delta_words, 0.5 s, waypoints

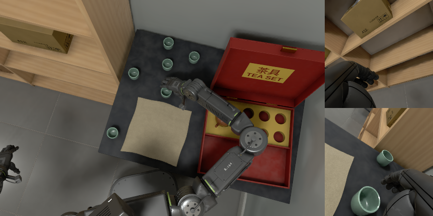R 50 1212 363, 1 100 -1, -82 1 58, 81, tips 13 -17 100, 18 96 101, 3 96 102, -11 96 99, -23 94 81. L -587 1134 52, 0 100 0, 21 0 -98, 81, tips 13 10 103, 18 -89 104, 3 -90 105, -11 -90 102, -24 -88 86. Base. Camera 1293, 0 97 23, 100 0 0

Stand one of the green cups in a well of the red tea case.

R left 28 down 6 away 14 ccw 2t500499500i500500500m500500500r500500500l500500501 L right 0 tipaway 0 B500500500
